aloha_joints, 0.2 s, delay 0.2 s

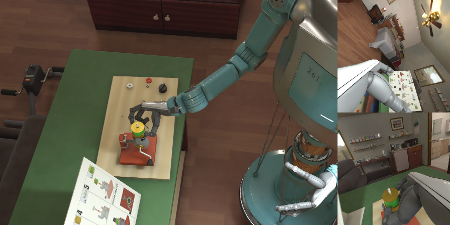R joints 6 12 -5 99 -33 -57 119, 537 -363 961, 80 9 -59, 11 -99 0, 35, tips 16 12 110, 15 81 111, 6 44 73. L joints -29 3 -11 133 19 -17 91, 379 114 1091, 63 -76 17, -76 -54 37, 96, tips 15 12 123, 21 -106 124, 4 -106 125. Torso joints 431. Camera 854 301 2159, -31 -45 -84, -78 63 -6
[-0.514, 0.049, -0.187, 2.315, 0.337, -0.291, 1.587, 1.00, 0.015, 0.012, 0.123, 0.021, -0.106, 0.124, 0.004, -0.106, 0.125, 0.104, 0.215, -0.080, 1.727, -0.578, -0.994, 2.084, 0.36, 0.016, 0.012, 0.110, 0.015, 0.081, 0.111, 0.006, 0.044, 0.073, 0.431]

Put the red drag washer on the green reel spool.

[-0.514, 0.048, -0.187, 2.316, 0.336, -0.292, 1.587, 1.00, 0.015, 0.012, 0.123, 0.021, -0.106, 0.124, 0.004, -0.106, 0.125, 0.120, 0.253, -0.063, 1.873, -0.474, -1.127, 1.969, 0.37, 0.016, 0.012, 0.110, 0.015, 0.081, 0.111, 0.006, 0.044, 0.074, 0.431]
